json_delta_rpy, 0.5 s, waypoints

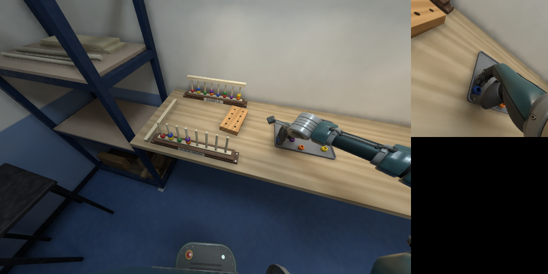R 571 -340 902, 0 -1 -100, 92 -40 0, 26, tips 15 26 124, 23 67 126, 7 68 125, -10 40 66, -22 39 59. Base. Camera 131 -1 1419, 65 4 -76, 5 -100 0

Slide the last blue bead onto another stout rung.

{"arm": {"position": {"x": -0.4, "y": -0.1, "z": -1.2}, "grip": 0.18, "thumb": {"thumb_x": 0.0, "thumb_y": 2.3, "thumb_z": 0.0}, "index": {"index_x": 0.0, "index_y": -3.0, "index_z": -0.8}, "middle": {"middle_x": 0.0, "middle_y": -9.7, "middle_z": 0.1}, "ring": {"ring_x": 0.0, "ring_y": 0.0, "ring_z": 0.1}, "little": {"little_x": 0.9, "little_y": -0.4, "little_z": 0.2}}, "base": {"forward": 0.0, "left": 0.6, "turn_left": 0.0}}
